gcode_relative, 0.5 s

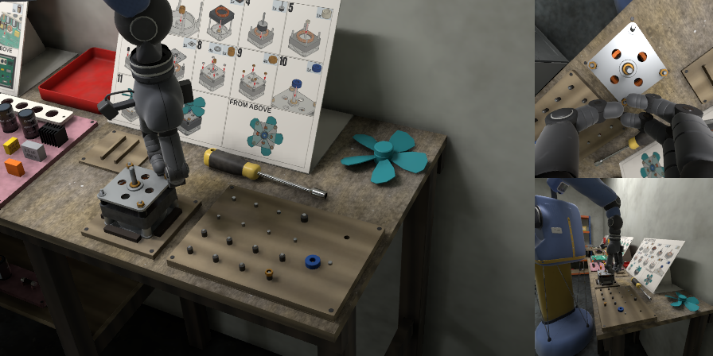R 668 19 63, -1 -1 -100, -25 97 0, 0, tips 0 -12 158, 15 13 161, -15 6 157. Camera 787 -917 766, 2 79 -62, 99 -9 -7

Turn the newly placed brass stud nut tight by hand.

G91 G1 X-1.3 Y-5.9 Z0.2 A0.2 B-0.5 C-51.3 S0.0
